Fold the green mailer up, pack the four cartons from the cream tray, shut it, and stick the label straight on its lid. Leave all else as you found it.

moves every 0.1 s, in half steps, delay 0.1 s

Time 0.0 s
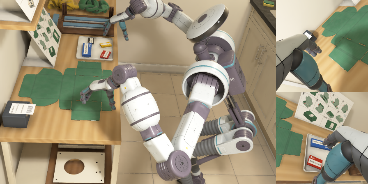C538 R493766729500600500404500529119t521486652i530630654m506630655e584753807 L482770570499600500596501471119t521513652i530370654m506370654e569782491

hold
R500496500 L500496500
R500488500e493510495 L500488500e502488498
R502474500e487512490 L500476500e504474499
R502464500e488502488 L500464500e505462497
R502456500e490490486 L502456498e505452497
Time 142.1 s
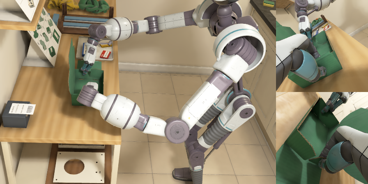C538 R452800673466594497498497400000t517550652i525565655m509556579e552762771 L470800611497594534510534406000t522448651i523420653m509444579e576784548

L499508496510500502500
L499508496510500500500
hold
hold
Lt504475488i505528490
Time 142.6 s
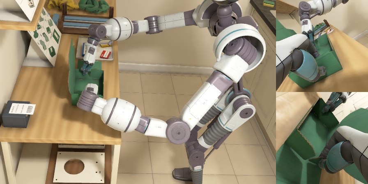C538 R452800673466594497498497400000t517550652i525565655m509556579e552762771 L470800610496592540509540409000t523447650i524418654m509444579e577785549

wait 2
Lt502487495i502515496
L500506500t499500500i499500500
L500504502496500499500t499501500
L501502508486500498500t500501500i500500499
L502500512478500496500
L502498514474500498500
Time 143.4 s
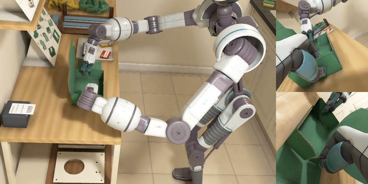C538 R452800672466594497498497400000t517550652i525565655m509556579e552762771 L470800610496594535510535407000t522450651i523415654m509444579e576784548

L502498512476500498500i500502500
L500500512476500498500t500504501i499498501m500502514
L498502510478500496500t500499500i499501500m500502511e481478493
L498502510478500496500t500495499i500505499m500500504
L499508508476500496500m500500497
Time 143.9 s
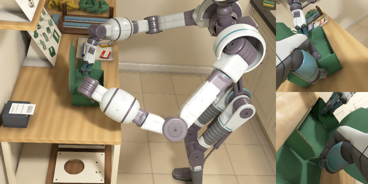C538 R452800672466594497498497400000t517550652i525565655m509556579e552762771 L470799612498599515511515402003t522454652i523414654m509447587e571779546

L498508510476502498500t500495499i500504500m500500496
L498508510476502498500t500497499i500501500m500500496
L500508510478500496500t500498499i500498500
L500510512474500496500t500499500i500497501m500499499
L498512512466500497500t500499500m500499502
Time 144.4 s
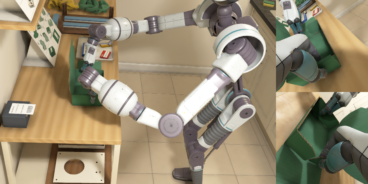C538 R452800672466594497498497400000t517550652i525565655m509556579e552762771 L470800613501600495511495401003t521455652i523416654m509446581e566774547

L498514512466500497500t501496499m500500503
L498516510472500497500t501497499
L499516506480500497500t500497499m500500503
L499516504488500498500i500499499m500500504
L500514502494500499500t500496499m500500504
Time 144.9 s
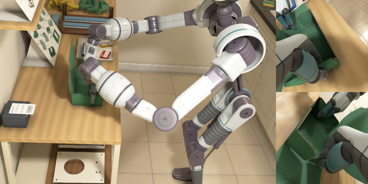C538 R452800673466594497498497400000t517550652i525565655m509556579e552762771 L470802614503596472510472404008t521458653i523414655m509445583e560770551

Lt500497499i499499500m500500504
Lt501492498i500502500
L500504500t502486496i501507499m500500501
Lt502481494i502512498m500500497
Lm500500496
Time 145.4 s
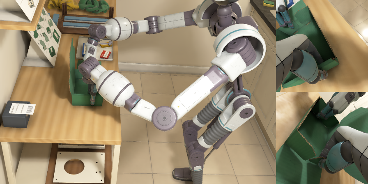C538 R452800672466594497498497400000t517550652i525565655m509556579e552762771 L470803614503596471510471405006t521457653i523416654m509445587e560770551

Lt501486496i500504499m500500496
L500502502t502479493i500506499m500500496
Lt504468487i503516495
L500502500t505463483i504522492
L500502498t505462482i503519492m500501497
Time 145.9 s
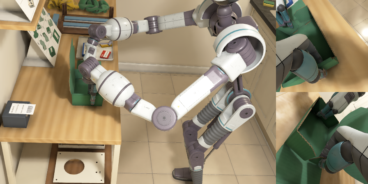C538 R451800672466594497498497400000t517550652i525565655m509556579e552762771 L470803614503595470510470405000t521454652i525428651m509442584e560770551

L498502498t505462482i502515494m500501498
L499502496t505463484
L499502496t505465485m500501498
L499502496t505466484
Lt505466484
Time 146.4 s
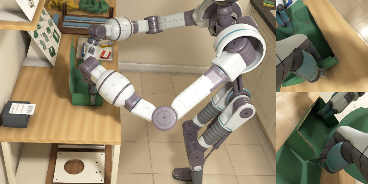C538 R452800673466594497498497400000t517550652i525565655m509556579e552762771 L470803613503595470509470405000t521452652i525428651m509440584e560770550

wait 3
L498506498
L498510498
L500514498
L500518498t506465484i503515495
L498520498
L498524498t505467485i504520492m500502499
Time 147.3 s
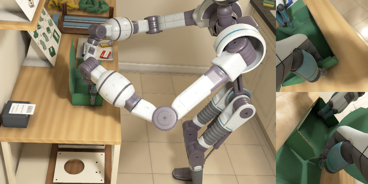C538 R452800673466594497498497400000t517550652i525565655m509556579e552762771 L470803613503595470510470405000t521452652i525428652m509440583e560770550

hold
L501526496
hold
hold
L500528498496500497500
